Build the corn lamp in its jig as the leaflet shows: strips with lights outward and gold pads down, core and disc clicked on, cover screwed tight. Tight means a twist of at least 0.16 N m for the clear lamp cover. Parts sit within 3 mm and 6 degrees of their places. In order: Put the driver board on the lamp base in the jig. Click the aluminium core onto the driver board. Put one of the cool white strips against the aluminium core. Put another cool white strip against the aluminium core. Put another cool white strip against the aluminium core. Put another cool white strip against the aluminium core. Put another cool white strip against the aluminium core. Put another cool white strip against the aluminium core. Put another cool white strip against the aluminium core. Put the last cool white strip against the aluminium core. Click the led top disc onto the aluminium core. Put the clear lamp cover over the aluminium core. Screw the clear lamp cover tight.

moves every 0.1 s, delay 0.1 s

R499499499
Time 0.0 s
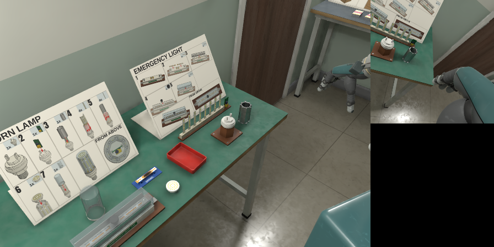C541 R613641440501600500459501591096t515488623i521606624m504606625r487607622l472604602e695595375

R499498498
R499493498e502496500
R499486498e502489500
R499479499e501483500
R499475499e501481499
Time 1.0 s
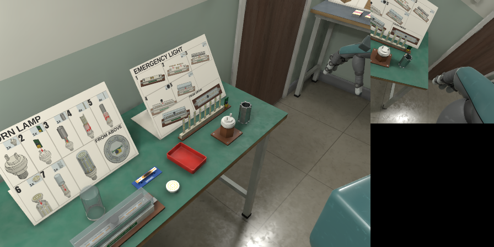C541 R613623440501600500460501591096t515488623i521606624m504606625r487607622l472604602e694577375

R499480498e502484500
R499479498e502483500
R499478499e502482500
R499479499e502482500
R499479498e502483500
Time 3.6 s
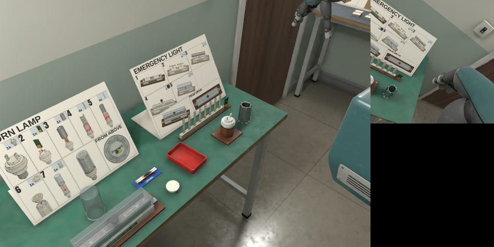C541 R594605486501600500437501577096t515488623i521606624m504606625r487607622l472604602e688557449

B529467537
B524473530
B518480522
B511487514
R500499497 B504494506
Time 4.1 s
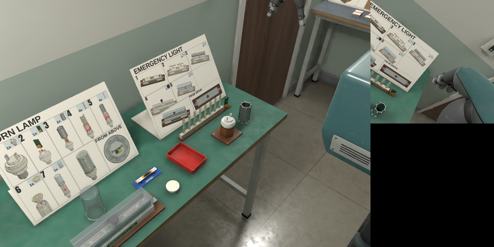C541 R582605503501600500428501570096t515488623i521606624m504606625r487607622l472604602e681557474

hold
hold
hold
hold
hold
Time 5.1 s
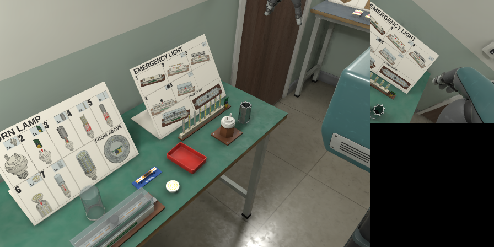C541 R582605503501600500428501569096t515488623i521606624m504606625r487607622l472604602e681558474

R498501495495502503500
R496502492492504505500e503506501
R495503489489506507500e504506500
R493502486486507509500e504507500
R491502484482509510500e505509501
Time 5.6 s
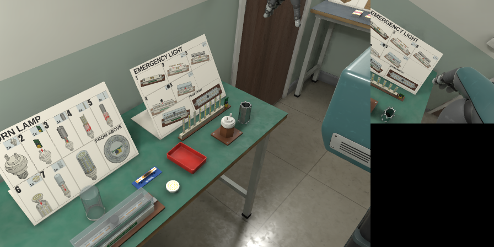C541 R579606500492599486433505574096t515488623i521606624m504606625r487607622l472604602e682560474

R489500483478511512500e505510501
R488498482474514513500e506511501
R487495482471516514500e507513501
R486492482467517515500e507515502
R484488484464519516500e507516502
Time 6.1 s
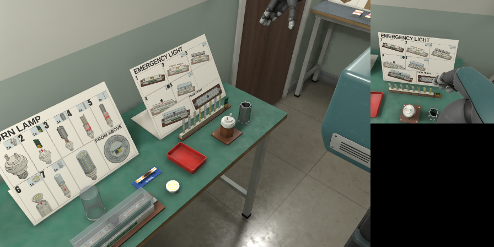C541 R572604489462578450449527581096t515488623i521606624m504606625r487607622l472604602e685564475

R484484488460520515500e506516502
R484480492456521515500e506517502
R485477498453523514500e507519502
R486476504449524513500e507519502
R488477511445523513500e505520503
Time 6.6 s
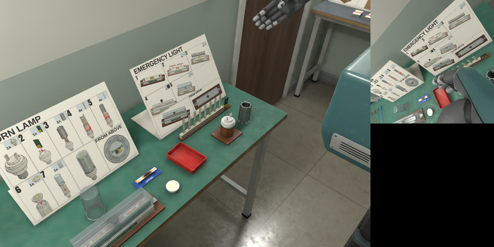C541 R562592485424512437465574557096t515488623i521606624m504606625r487607622l472604602e687572476

R490479519442523512500
R493483526439523511500
R496489532437522510500
R498498536434520509500
R499507538432519509500
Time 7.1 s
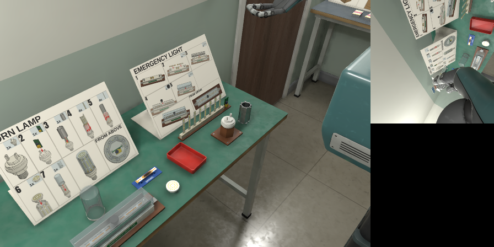C541 R558581501411453500455586474096t515488623i521606624m504606625r487607622l472604602e689582478

R500517537430517508500
R500526535429516508500
R500535531428516508500
R499544526426516507500
R497550521426518506500
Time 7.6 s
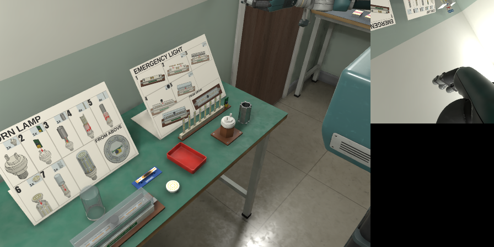C541 R559597523429496571429500429096t515488623i521606624m504606625r487607622l472604602e687592480

R493552514431520504500e488528511
R489548505441519501500e483527512
R487541498451518499500e482522512
R487536492459517496500e479521512
R486530488466516495500e477519512
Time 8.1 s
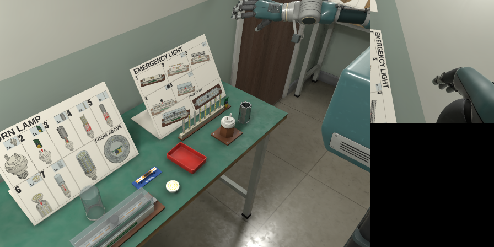C541 R555625527453571552415448494096t515488623i521606624m504606625r487607622l472604602e677606487

R486525485472514493500e475516512
R486520485476513492500e474513512
R487516484480513492500e474511511
R488513483483513492500e473507511
R490510482486512492500e473504510
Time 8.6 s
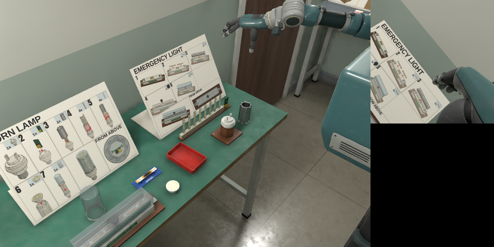C541 R549638519474594522414467538096t515488623i521606624m504606625r487607622l472604602e663613493

R491506483488511492500e476505508
R493504484490510492500e476503507
R494502485492509492500e478500507
R495501486493508493500e480499506
R496500487495508494500e482500504
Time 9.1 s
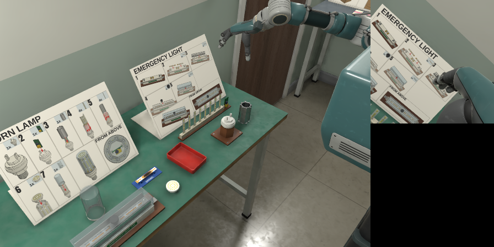C541 R545642511490599506420489559096t515488623i521606624m504606625r487607622l472604602e650614497

R498499489496507495500e485499503
R498498491497506496500e488498503
R499499493498504496500e490499502
R499499494499503497500e492500501
R499498496499502498500e495499501
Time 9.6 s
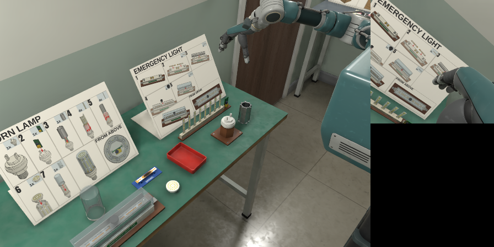C541 R545641507499600500427499568096t515488623i521606624m504606625r487607622l472604602e643614498

Re498499501
R500499498
hold
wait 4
R500499497
hold
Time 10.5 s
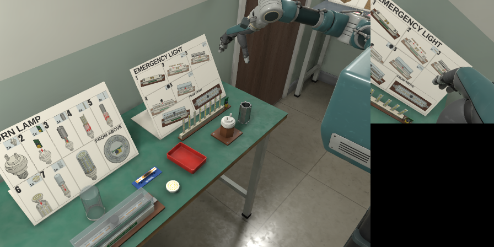C541 R544641506500600500428500569096t515488623i521606624m504606625r487607622l472604602e643613499

R500499497
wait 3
Rr500498500
Ri501500500m501500500r500475500l501490505
Ri502500500m502500500r501445484l504460505
Rr502440459l507437484
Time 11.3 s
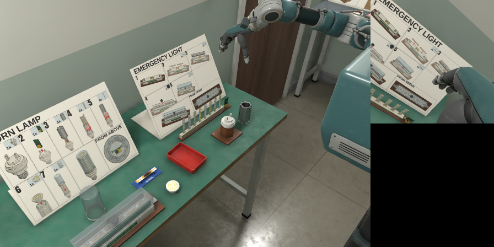C541 R544641506500600500428500569096t515488623i522606624m504606625r487593622l472599605e642613499

Ri502500500r502460446l506447458
Rr501486460l503474456
Rr501498482l501496471
hold
R500501499t500503501i500494501m500497500r501500498l500500495
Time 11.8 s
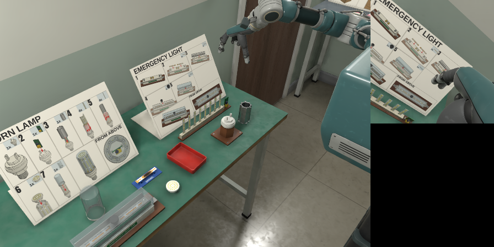C541 R544641506500600500428500569096t515488623i524605624m506606625r490540567l479539563e642613499

R500509502t500509501i500488501m500491500r500500499
R500517506t500511501i500486501m500488500
R500522508t500511500i500488500m500488500
R500524509t500511500i500489500m500488500
R501526510t500513500i500489500m500488500
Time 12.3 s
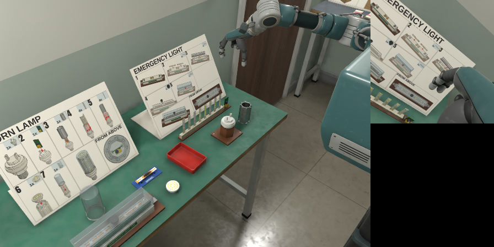C541 R544649509500600499428501569076t515500624i524589626m506593625r490540566l478539560e644616498

R501528511t500514500i500489500m500488500
R500529512t500512500i500489500m501488500
R500530512t500511500i500488500m501488500
R500530511t500510500i500487500m500488500
R501530511t500509500i500494500m500488500e502507497
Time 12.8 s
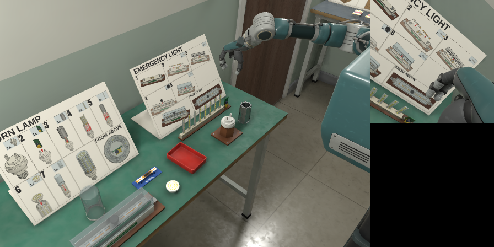C541 R545665516501600499428501569040t515518624i524572626m507575625r490540566l478539560e646622496

R501529512t500509500i500495500m500495500e500505498
R500529513t500503500m500496500
R500530512t500504500
R501530512t500502499i500498499m500497499
R501528511t500508498i499495498m500495498r500500498l501501498
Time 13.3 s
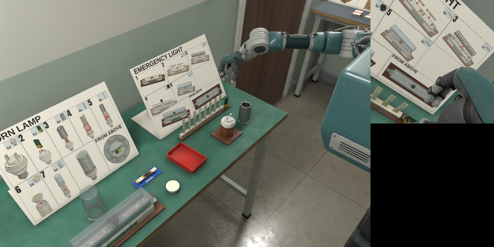C541 R545681523501600499428501569023t515527624i524565626m506565625r490540566l478539560e645626494

R500528510t500501500i500499500m500499500r500501500l501500500
R500526508i500502501m500501501r500500501
R501525505r500500501
R500522502
R500521500
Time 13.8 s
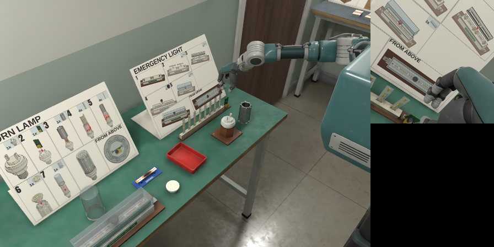C541 R545696528500600499427501569020t515529624i524564626m506564625r490540566l479539560e642631492

R500519499
R500517499
R500514498
R501511498
R500508498
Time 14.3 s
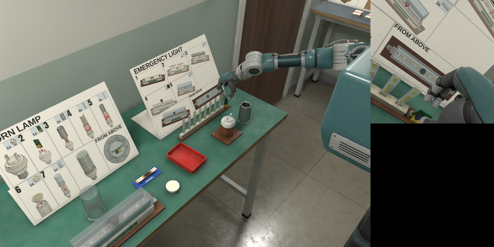C541 R545705528500600499427501569021t515529624i524565626m506565625r490540566l479539560e641635491

R500507499
hold
hold
hold
hold
hold
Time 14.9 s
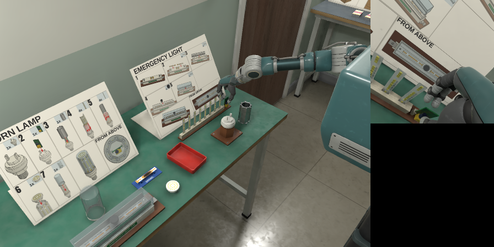C541 R545708528500600499427501569021t515529624i524565626m506565625r490540566l479539560e640636490

R501498496e501497502
R501498495t500503500i500496500m500497500e502497501
R501498496t500505500i500494500m500495500e502499500
Rt500505500i500494500m500494500
Rt500505500i500493500m500494500
Rt500504500i500493500m500494500
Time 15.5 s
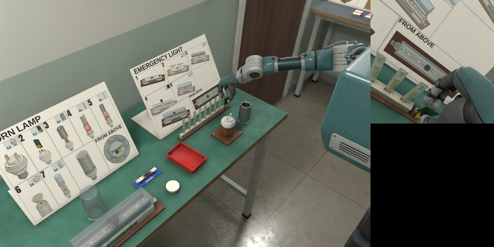C541 R545707527500600499427501569011t515533624i524559626m506559626r490540566l479539560e641635491

Rt500504500i500493500m500494500
Rt500504500i500494499m500494499
Rt500504500i500497499
R500498498t500504500m500499499
R501489497t500502500i499498499m500499499
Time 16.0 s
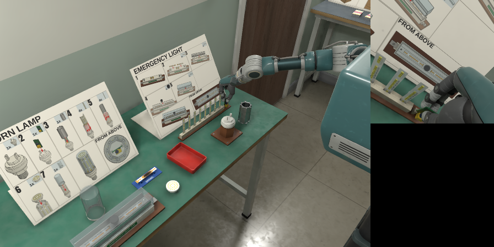C541 R545707527500600499427501569000t515538625i524553626m507553626r490540566l479539560e641635491

R501479497t500504498i499495498m499496498r500500499l500500499
R500468498t500506498i498493498m499494498r500500497l500500497
R500461497t500506497
R499455493500501500500t500505498r500500497
R499454485r500500497l501501497e505482507
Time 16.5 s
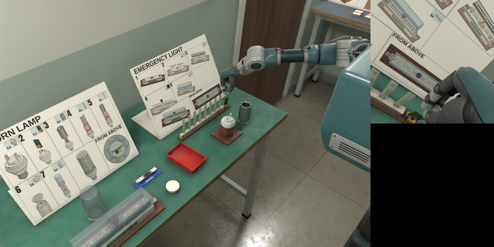C541 R545693526500600500428500569000t515541624i523550625m506550625r490540563l479539557e644629493

R497464468500501499500
R497478454r500500497
R495489445500501499500r500501497l500501498
R495494445t501502500i500499500m500499500
R496498449499501499500r499501499
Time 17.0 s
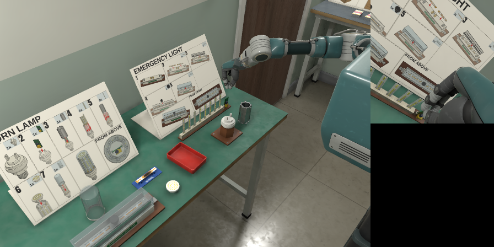C541 R544678506500600500429500571000t515541623i523550625m506550625r490541559l479540554e644628493

R497498455r499501501l500500501
R497498462500500499500t500504499
R498499469500500499500i499498499
R498503478r500500501
R499507486
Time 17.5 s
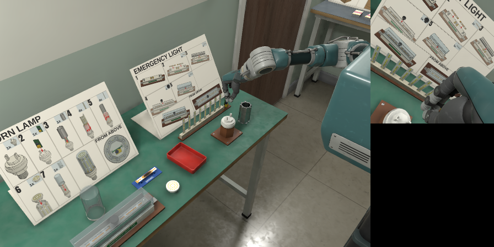C541 R542678486501600500430501571000t515541624i523550625m506550625r490541560l478541554e639633492

hold
hold
hold
Rl500500501
R500500501e500496502
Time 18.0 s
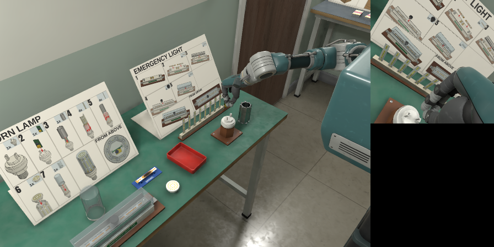C541 R542679484501600499430502571000t515541624i523550625m506550625r490541560l478541554e639634491

R501503516t500500499i500502500m500502500r500500501e506492503
R503506533t500493500i501508500m500510500r500499503l500500502
R504509547500499501500t500489500i501513501m500514500r500499505
R504510553500498501500t500489501i500513500r500499505
R504510555501498501500r500500502l500500502
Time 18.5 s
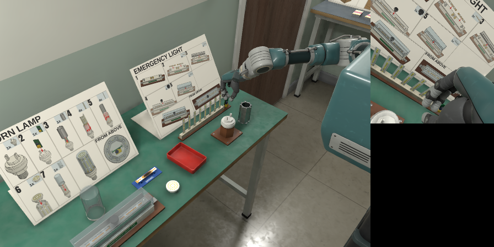C541 R543684503501600499429502570015t515532624i524561626m506562625r490540565l478541557e644630493

R504509553501498501500r500500501
R504508547i500501500m500501500
R504507539501499502500l501499501
R503509527
R502511516e497500501
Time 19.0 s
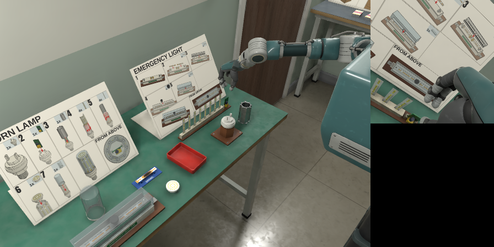C541 R545689526500600500427500568021t515529625i524565625m506565625r490540566l478540559e645628493

R500508506l500499501
hold
hold
hold
R501513498l501500500
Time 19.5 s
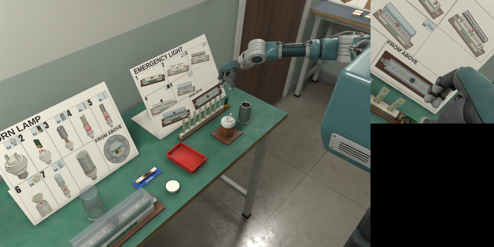C541 R545691528500600500427500568021t515529625i524565625m506565625r490540566l478539560e644628494

R501526498
R500531497
R500528498
R500522499
R500516499
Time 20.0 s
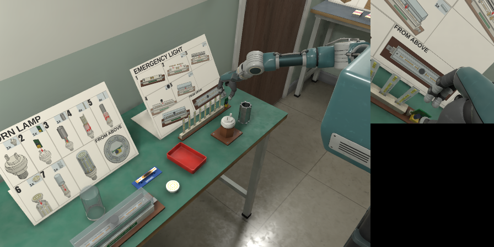C541 R545705528500600500427500568021t515529625i524565625m506565625r490540566l479539560e642634491

R500507499
R500502498
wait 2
Rt500504500i500497500m500498500
Rt500506500i500495500m500496500
Ri500495500m500496500
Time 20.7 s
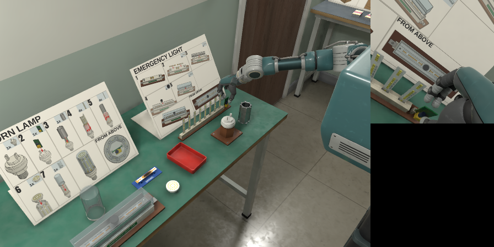C541 R545707528500600500427500568018t515530625i524563625m506564625r490540566l479539560e641635491

Rt500505500i500495500m500495500
Rt500505500i500495500m500495500
Rt500505500i500495500m500495500
Rt500505500i500494500m500495500
Rt500506500i500494500m500495500
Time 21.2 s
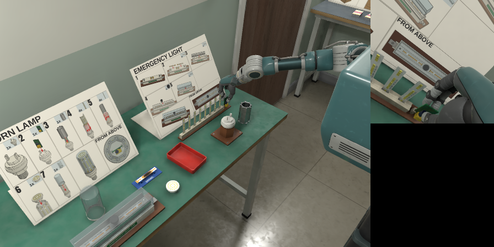C541 R545707528500600500427500568004t515537625i524556626m506556625r490540566l479539560e641635491

Ri500499499m500495500
Rt500504499i499498499m500500499
Rt501509497i499496498m500499498r500500498l500500498
Rt501509496m500498498r500500497
Ri499494498m500496498l501500497
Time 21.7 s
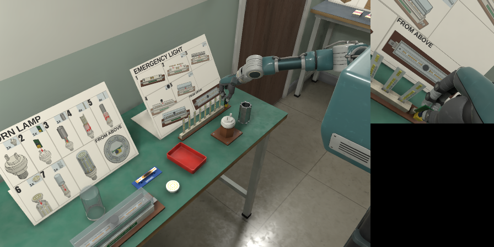C541 R545707528500600500427500568000t515541625i524554626m506555625r490540565l479539559e641635491

Rr500500497
Rr500500497l501501497
Rt501506499i499497499m500498500
Rr500501498
R500498498l500501499
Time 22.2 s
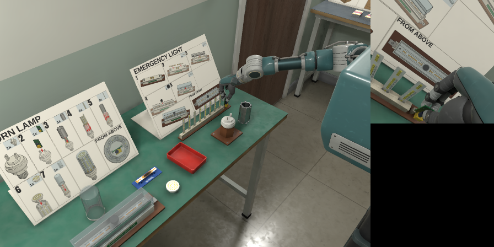C541 R545707528500600500427500568000t515540625i524553626m506554625r490540561l479540555e641635491

R500493498t501507498i499496499m500498499r500501499
R500485499t501506498r500501499
R500474499
R500466498e505484507
R500457495500501499500
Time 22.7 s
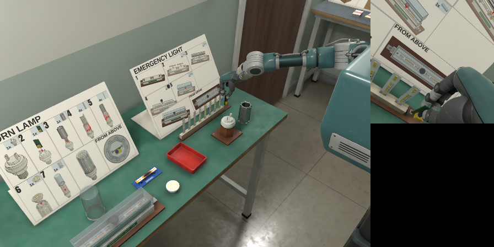C541 R545700528500600500427500568000t515540625i524553626m507554625r490541560l479541554e643631492

R500453490
R498458474
R497469457499501499500t501507497m499497498
R495482446t501508497r499501499l500500499
R495491443500501499500
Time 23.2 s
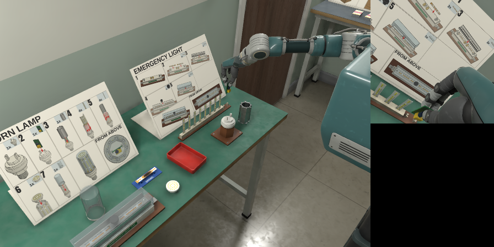C541 R545679515501600500429501570000t515540625i524553626m506554625r490541560l479541554e646626494

R496497444r500501498
R496498450499501499500l500500499e490507499
R497498458
R497498466
R498503476
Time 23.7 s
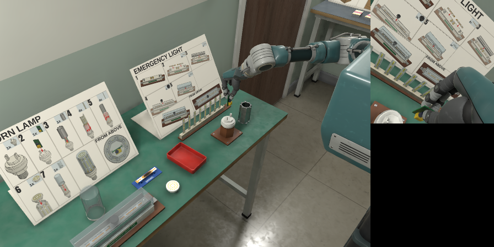C541 R543677489501600499430501571000t515540624i524553626m506554625r490542558l478541552e640631493

R499507485t501506499i500497499m500498500
R500506492r500500501l501500501
Rt501506498m500498499
hold
hold
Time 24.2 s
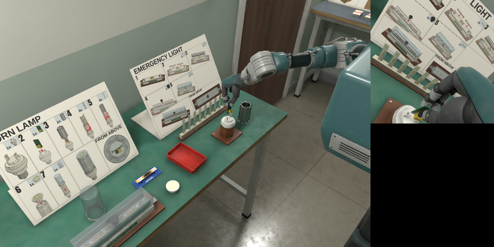C541 R542680484501600499430502571000t515540625i524552626m506554625r490542559l479541553e639633492

R500502499500504500500
R501505499499507500500
R501506498
R501505499
R500505499
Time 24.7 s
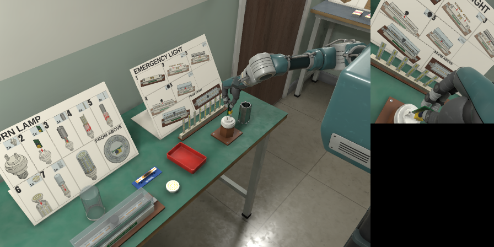C541 R543682484501600498434503575000t515540624i524552626m506554625r490542559l479541553e639634491

R500505499
R500504499
R500503499
hold
R500500498
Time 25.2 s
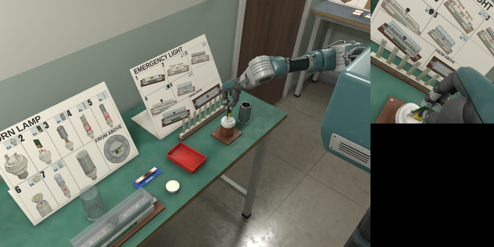C541 R543684484501600498434503575000t515540624i524552626m506554625r490542559l479541553e639635491

hold
hold
R500502499500502500500
R500505499500504500500
R500506499
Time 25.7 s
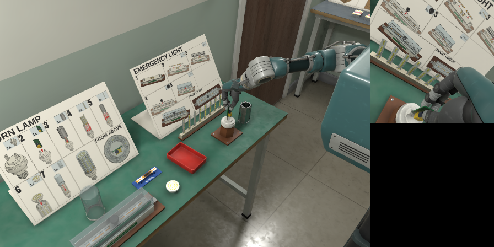C541 R543685484501600497436503576000t515540624i524552626m506554625r490542559l479541553e638636491

R500505498500501500500
R500505498
R500504499
hold
Rt502507498i499497499m500497499
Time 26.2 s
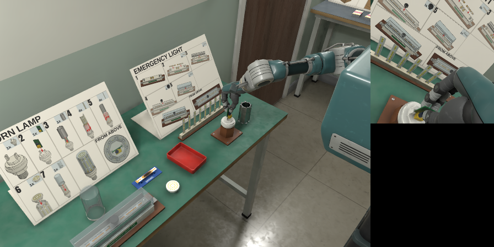C541 R543687484501600497437503578000t514540624i524552626m506554625r490542559l479541553e638637490

Rt502508498
hold
Rt502506498r500500499l500500499
R501501499t500502500i500499500m500499500r500500499l500500499
Rt500500499i500501500m499500500r500500501l500500501
R501500499t500499500m500501500r500500501l500500501
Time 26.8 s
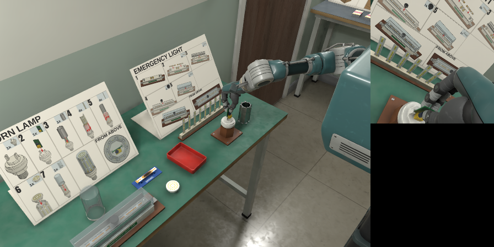C541 R543687484501600497437503577000t515539625i524552626m506554625r490542558l479541553e638637490

Rt500498500i500502500m500502500
Rt500498500i500503500m500503500
R500500498t500494500i500507500m500506500
Rt500492500i500507500r500500502l501499502
Rt500492500r499500503l501498503
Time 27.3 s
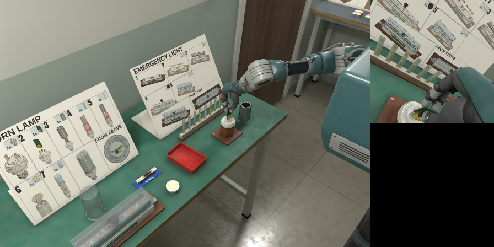C541 R543687484501600497437503578007t515536624i524557626m506559625r490542559l478541554e638637490

Rt500496500r499501503
R500497499i499502500m500502500r500500502l500499503
R501486500t500495500i499507500m500507500r500500502
R504475503t500490500i500513500m500513500l500500502
R515478515501497500500t500485500i500517500m500516500r500500502e521479508
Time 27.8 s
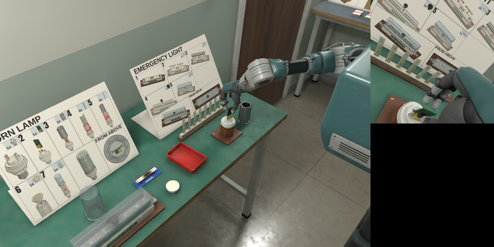C541 R543683485501600497437503578021t515528624i523564626m506565625r490542563l479539558e639635491

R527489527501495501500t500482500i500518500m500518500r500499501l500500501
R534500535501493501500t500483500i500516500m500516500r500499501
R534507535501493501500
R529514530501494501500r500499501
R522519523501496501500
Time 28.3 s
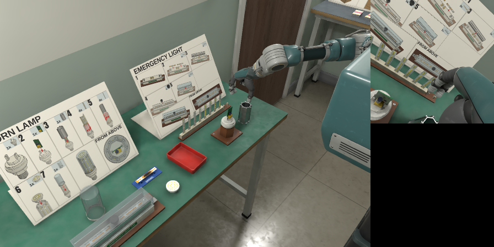C541 R558681500500600499429501571067t514506625i524588626m506588625r490541565l478539559e660623491

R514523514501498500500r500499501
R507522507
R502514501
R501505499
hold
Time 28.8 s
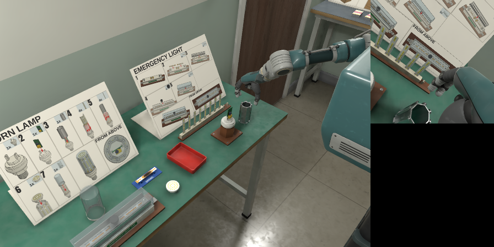C541 R563691506500600500427500569069t515505625i524588626m506588625r490540566l478539559e663624490

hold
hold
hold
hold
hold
